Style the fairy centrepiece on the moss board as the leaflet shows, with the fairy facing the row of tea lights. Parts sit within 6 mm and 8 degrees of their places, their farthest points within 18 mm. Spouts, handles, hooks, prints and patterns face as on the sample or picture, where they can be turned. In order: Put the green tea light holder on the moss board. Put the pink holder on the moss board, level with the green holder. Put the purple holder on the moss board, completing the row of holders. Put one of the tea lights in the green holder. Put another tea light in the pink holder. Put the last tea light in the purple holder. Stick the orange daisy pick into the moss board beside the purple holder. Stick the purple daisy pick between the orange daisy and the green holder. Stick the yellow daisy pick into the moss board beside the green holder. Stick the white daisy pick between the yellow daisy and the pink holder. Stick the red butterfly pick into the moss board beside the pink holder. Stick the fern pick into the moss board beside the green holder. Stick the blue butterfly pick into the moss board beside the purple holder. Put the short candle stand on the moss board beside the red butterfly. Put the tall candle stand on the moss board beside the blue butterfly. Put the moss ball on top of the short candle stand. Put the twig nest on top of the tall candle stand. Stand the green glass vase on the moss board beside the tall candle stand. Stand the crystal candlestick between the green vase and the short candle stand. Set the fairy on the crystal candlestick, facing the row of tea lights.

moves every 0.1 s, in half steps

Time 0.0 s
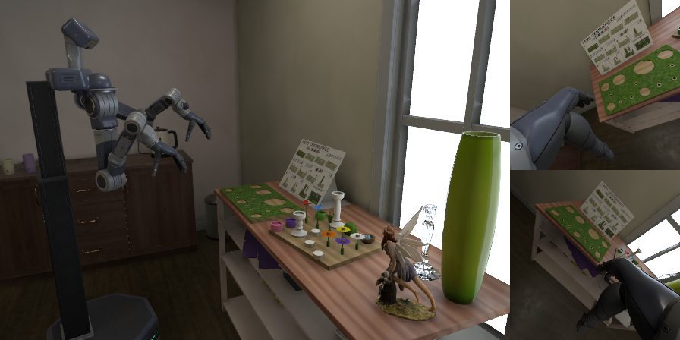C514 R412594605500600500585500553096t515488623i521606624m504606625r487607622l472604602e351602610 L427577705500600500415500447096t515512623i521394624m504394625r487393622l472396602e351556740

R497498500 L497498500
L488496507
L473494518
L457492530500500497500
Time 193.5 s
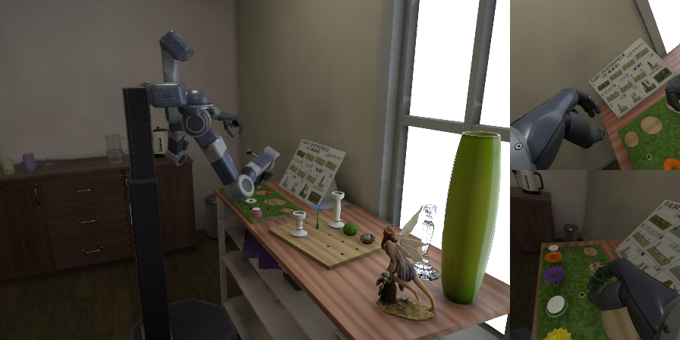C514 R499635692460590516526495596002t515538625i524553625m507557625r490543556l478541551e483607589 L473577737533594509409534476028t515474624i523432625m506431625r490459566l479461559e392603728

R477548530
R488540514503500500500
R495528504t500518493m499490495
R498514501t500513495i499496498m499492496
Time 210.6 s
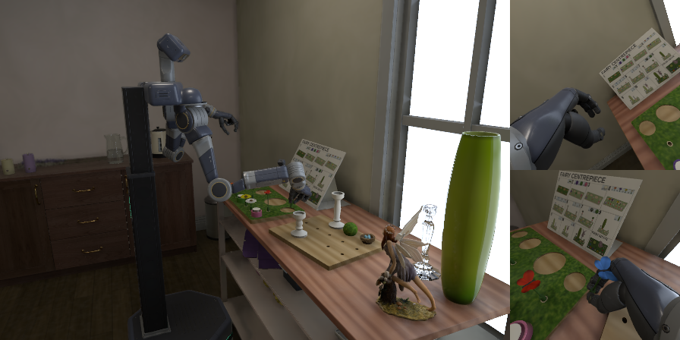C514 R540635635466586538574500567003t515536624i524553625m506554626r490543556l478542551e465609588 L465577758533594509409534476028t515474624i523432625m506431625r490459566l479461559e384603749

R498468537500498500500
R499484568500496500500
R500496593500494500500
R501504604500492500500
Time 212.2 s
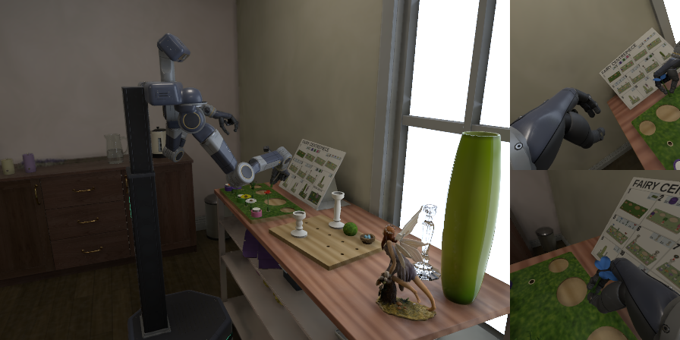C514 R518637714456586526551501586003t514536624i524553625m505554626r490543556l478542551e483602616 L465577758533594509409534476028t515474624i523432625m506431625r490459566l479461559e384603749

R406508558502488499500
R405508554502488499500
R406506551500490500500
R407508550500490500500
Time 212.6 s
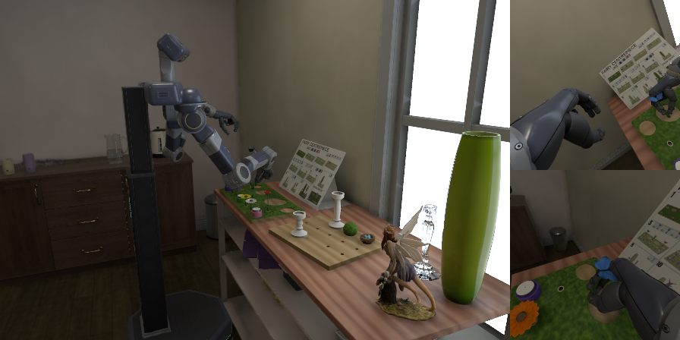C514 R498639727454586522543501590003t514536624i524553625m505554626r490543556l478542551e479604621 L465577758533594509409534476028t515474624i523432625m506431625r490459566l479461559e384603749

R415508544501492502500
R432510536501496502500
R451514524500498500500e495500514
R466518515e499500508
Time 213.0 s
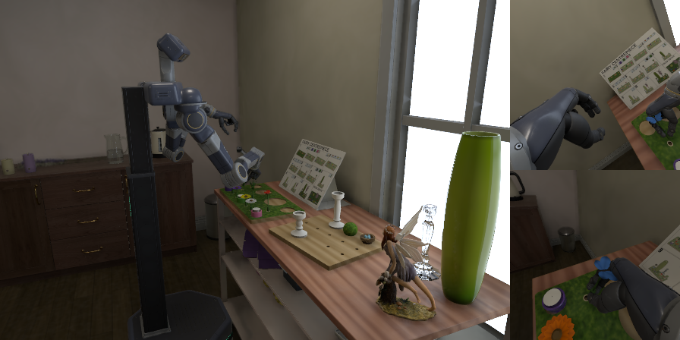C514 R482642735453586519540501592003t514536624i524553625m505554626r490543556l478542551e476605626 L465577758533594509409534476028t515474624i523432625m506431625r490459566l479461559e384603749

R483514508
R493510500
hold
hold
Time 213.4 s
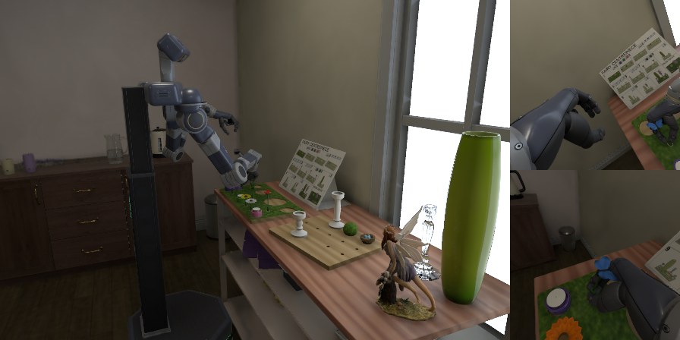C514 R480645736453586519540501592003t514536624i524553625m505554626r490543556l478542551e476605626 L465577758533594509409534476028t515474624i523432625m506431625r490459566l479461559e384603749

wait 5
R499498496
hold
hold
hold
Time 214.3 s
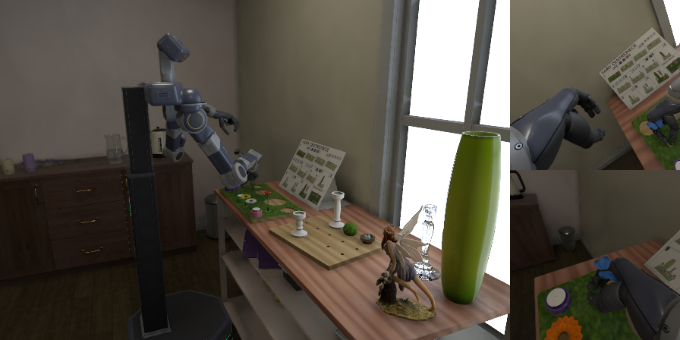C514 R480645736453586519540501592003t514536624i524553625m505554626r490543556l478542551e476605626 L465577758533594509409534476028t515474624i523432625m506431625r490459566l479461559e384603749

R499498498502494493500
R499498498506488488500
R498498497506486485500
R498498497505488486500
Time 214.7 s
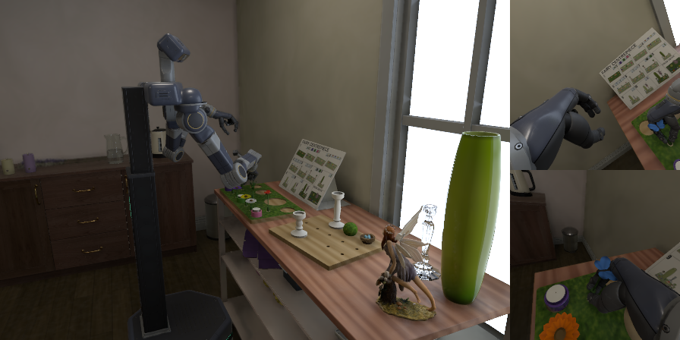C514 R480645736459589519532495595003t514536624i524553625m505554626r490543556l478542551e476605626 L465577758533594509409534476028t515474624i523432625m506431625r490459566l479461559e384603749

R498498497504490489500
R498498497506492491500
R498498497506492491500
R498498497503492490500
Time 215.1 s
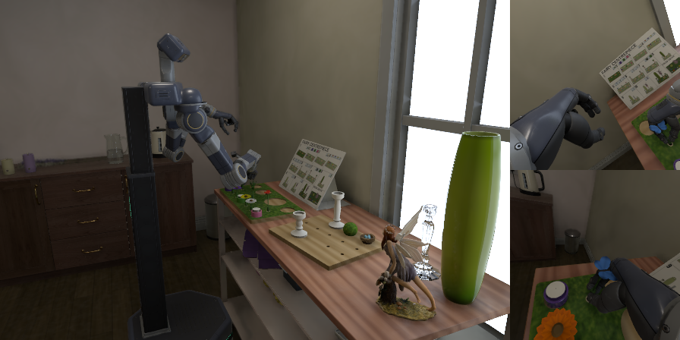C514 R480645736464591519525489596003t514536624i524553625m505554626r490543556l478542551e476605625 L465577758533594509409534476028t515474624i523432625m506431625r490459566l479461559e384603749

R499498498503492490500
R499498498502494493500
R499498498502496496500
hold
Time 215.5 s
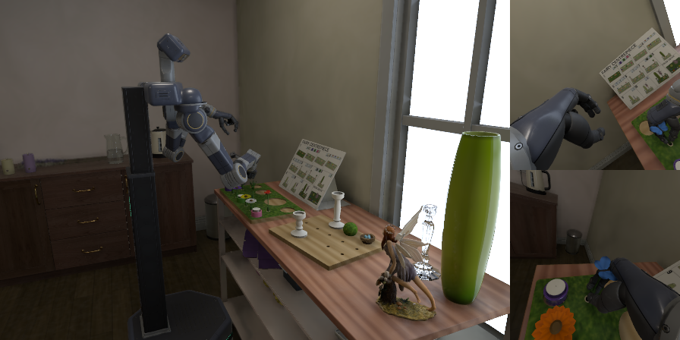C514 R480645736468593519520487597003t514536624i524553625m505554626r490543556l478542551e476605625 L465577758533594509409534476028t515474624i523432625m506431625r490459566l479461559e384603749

hold
R498498497
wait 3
R499502498
R496506498
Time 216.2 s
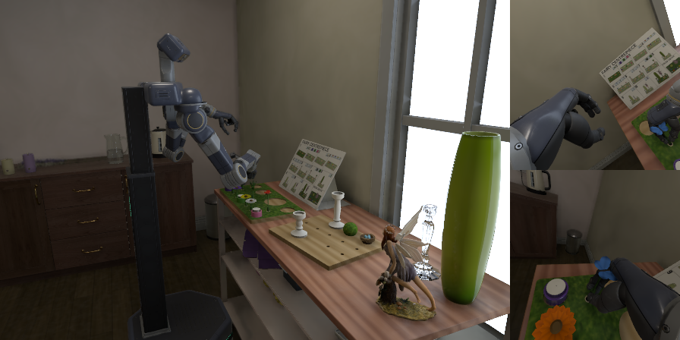C514 R480645736467593519520487597003t514536624i524553625m505554626r490543556l478542551e476605625 L465577758533594509409534476028t515474624i523432625m506431625r490459566l479461559e384603749

R496506498
R498506497
R499506498
R499504498i498496498
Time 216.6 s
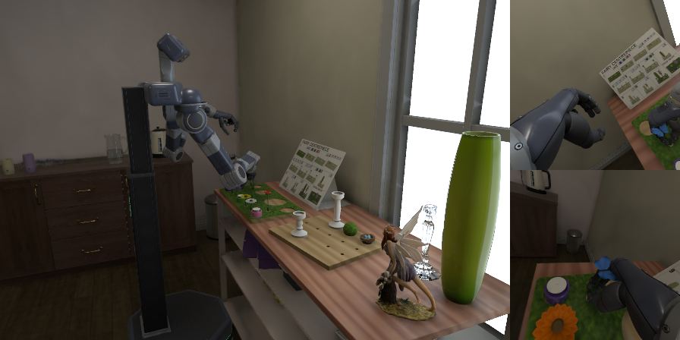C514 R480647736467593519520487597003t514536624i524553625m505554626r490543556l478542551e475606625 L465577758533594509409534476028t515474624i523432625m506431625r490459566l479461559e384603749

R499502498
hold
R498502497
R500502497
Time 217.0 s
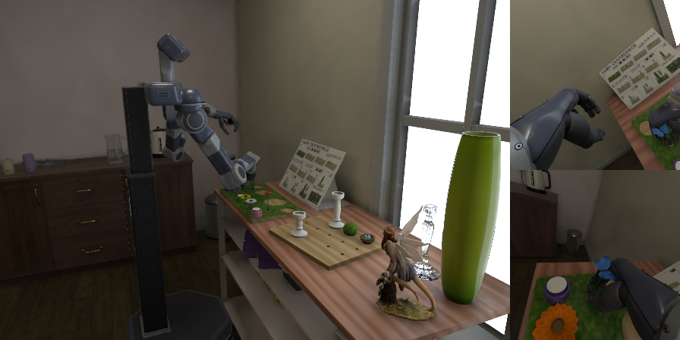C514 R480647736467593519520487597003t514536624i523553625m505554626r490543556l478542551e475606625 L465577758533594509409534476028t515474624i523432625m506431625r490459566l479461559e384603749

R500504497
R499504498
R498506497
R498508497
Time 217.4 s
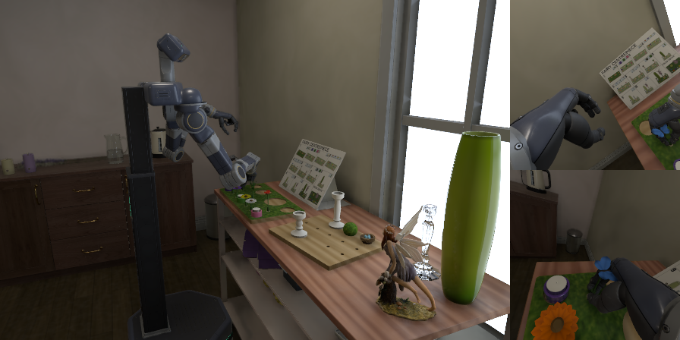C514 R480648736468593519520487597003t514536624i523553625m505554626r490543556l478542551e475606625 L465577758533594509409534476028t515474624i523432625m506431625r490459566l479461559e384603749

R499510498t500512495m500490494
R498512497t500514495i499495498m500489494
R499514496t500516494i499494498m500488493
R499498498500500500500t500515495
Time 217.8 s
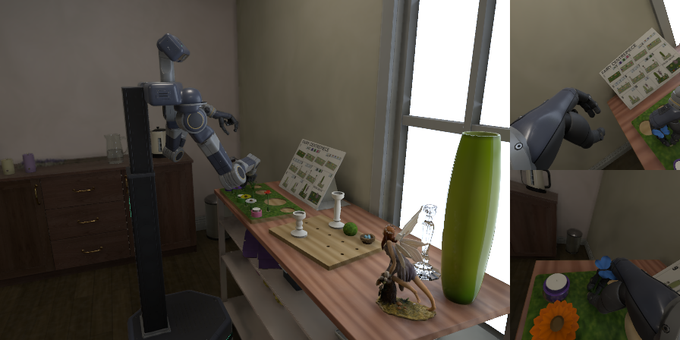C514 R480650736467592520520487597002t514536624i524553625m504554626r490543556l478542551e475606625 L465577758533594509409534476028t515474624i523432625m506431625r490459566l479461559e384603749

R499494498
hold
hold
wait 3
Rt501522491i498491496m501485491
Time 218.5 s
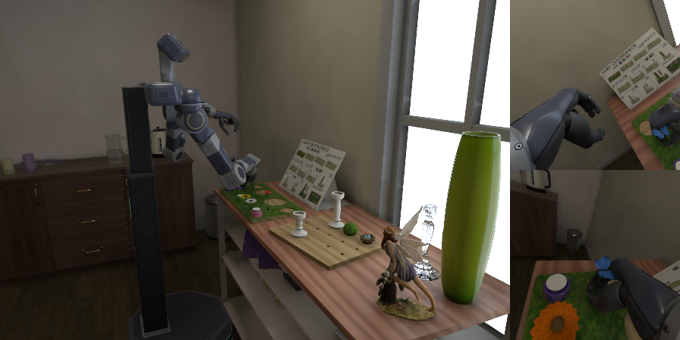C514 R480650736467592519520487597002t514536624i524552625m504553626r490543556l478542551e475606625 L465577758533594509409534476028t515474624i523432625m506431625r490459566l479461559e384603749

R500498497t501524490i497490496m500484491
R500502497t501525489m501483490
R500508497
R498512497t499517493i499494497m499488493
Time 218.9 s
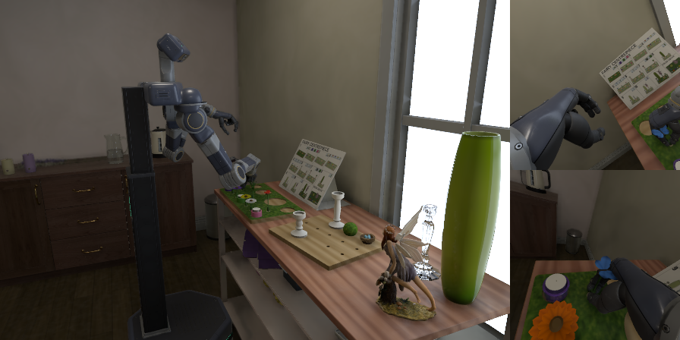C514 R480650736467592520520486597002t514536624i523552625m506554626r490543556l478542551e475606625 L465577758533594509409534476028t515474624i523432625m506431625r490459566l479461559e384603749

R498514497t500520492i499492497m499486492
R498512497t500522491i498491496m499484491
R496510498t501526489i497490496
Rm498483490
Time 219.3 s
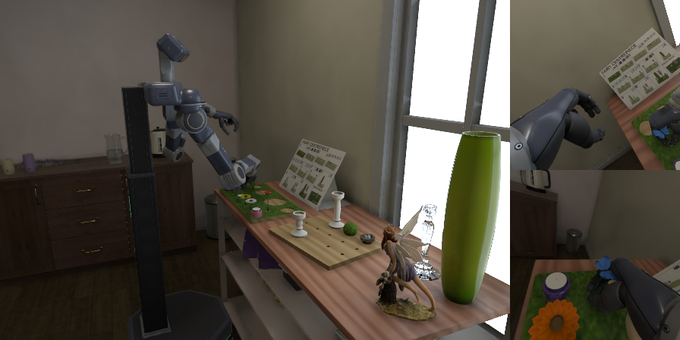C514 R480651736467592520520486597001t514536623i523552625m505553626r490543556l478542551e474606625 L465577758533594509409534476028t515474624i523432625m506431625r490459566l479461559e384603749

R498510497
hold
hold
hold
R498502497t501516495i499494498m499490495
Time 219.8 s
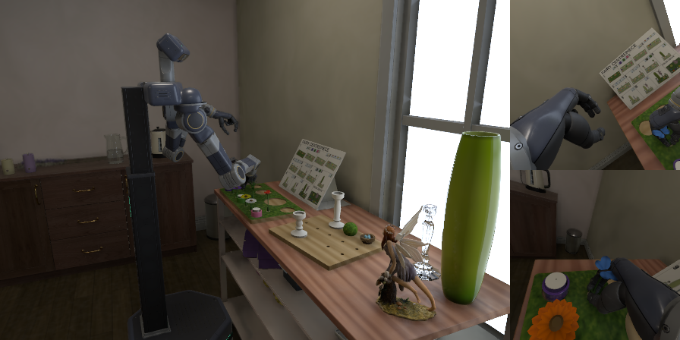C514 R480651736468592520520486597002t514536624i523552625m506554626r490543556l478542551e474606625 L465577758533594509409534476028t515474624i523432625m506431625r490459566l479461559e384603749

R499496496t500503499i500499499m500498499
R508488494t500499500i500501500m500501500
R517476490t500497500i500503500m500502500
R531462484t500497500i500503500m500503500
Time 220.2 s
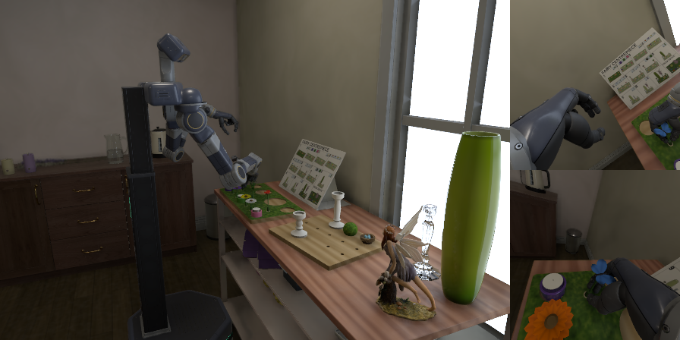C514 R483648735467593520520487597006t514534624i524555626m506555626r490543556l478542551e475606625 L465577759533594508409534476028t515474624i523432625m506431625r490459566l479461559e384603749

R540452480t500494500i500507499m500509500r500499501l500499501
R546434478t500490500i500513499m500513499r500499502
R549420476t501494500i500511500r500498506l501498505
R551422464497504500500r500499504l500499504
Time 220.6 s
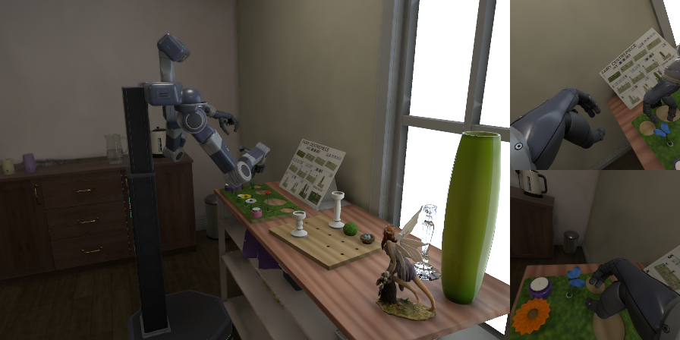C514 R493633730468593520521487597027t514526624i524567625m506567625r490541559l478540554e480603623 L465577758533594509409534476028t515474624i523432625m506431625r490459566l479461559e384603749

R552436449496508498500r500497504l501499506e525486474
R558460434495512496500r500499505
R567482422495514496500l501499504
R570492420493516498500l500500502
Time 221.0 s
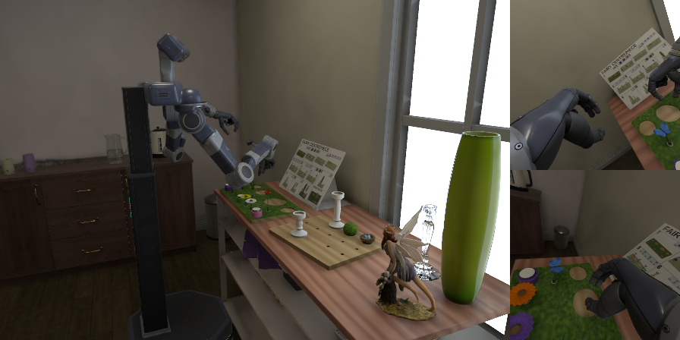C514 R508625716472594519530490595028t515526624i524568625m506569625r490540565l479539559e483602615 L465577758533594509409534476028t515474624i523432625m506431625r490459566l479461559e384603749

R571494422492516496500l500500501
R571496422494516495500r500500501
R570496420494516495500e505496464
R570494420491516494500
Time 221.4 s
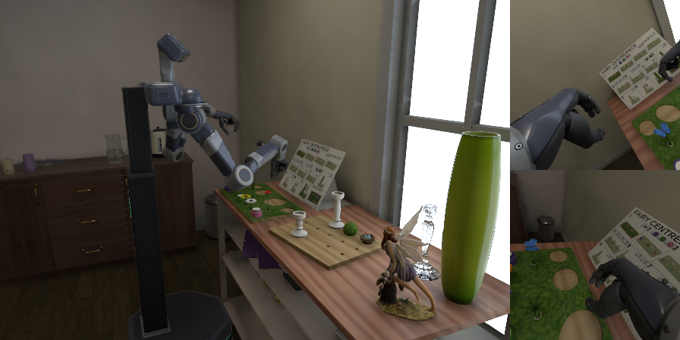C514 R524625698478596517542493591028t515526624i524568625m506569625r490540566l479539559e482602607 L465577758533594509409534476028t515474624i523432625m506431625r490459566l479461559e384603749

R569492418491516494500
R564494415494518495500
R560494413494518495500
R552494409492516496500
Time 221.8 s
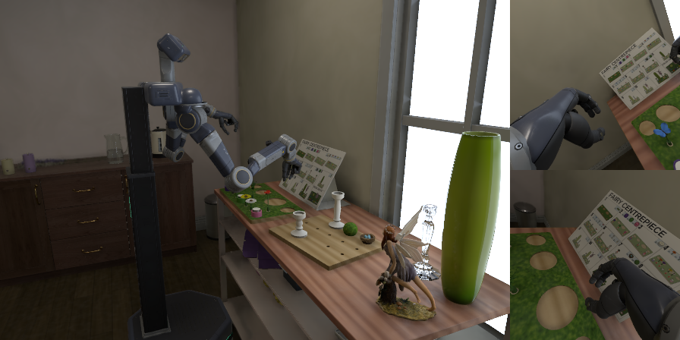C514 R538624680483597515553496585028t515526624i524568625m506569625r490540566l479539559e482602600 L465577758533594509409534476028t515474624i523432625m506431625r490459566l479461559e384603749

R545492404492516496500e492498463
R536492398492518493500e486500461
R528494397492518493500
R518494397492516496500
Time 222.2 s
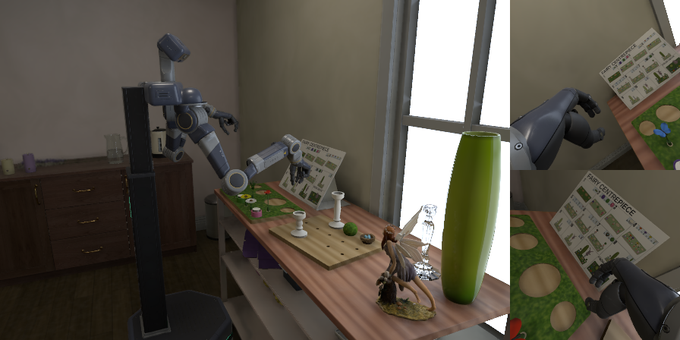C514 R546622657489599511564498577028t515526624i524568625m506569625r490540566l479539559e478603592 L465577758533594509409534476028t515474624i523432625m506431625r490459566l479461559e384603749

R511494394492516496500
R502494393494516495500
R495494394492516496500
R490494393492518496500e462510473
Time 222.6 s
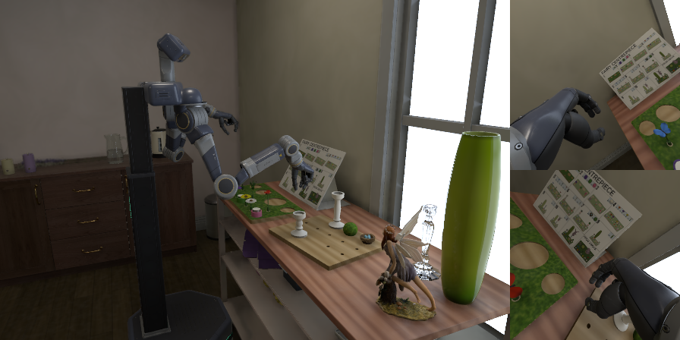C514 R547621633494600507573500568028t515526624i524568625m506569625r490540566l479539559e470605586 L465577758533594509409534476028t515474624i523432625m506431625r490459566l479461559e384603749

R487494392492518496500
R486494395492516496500
R486494395492516496500
R486494395494516495500
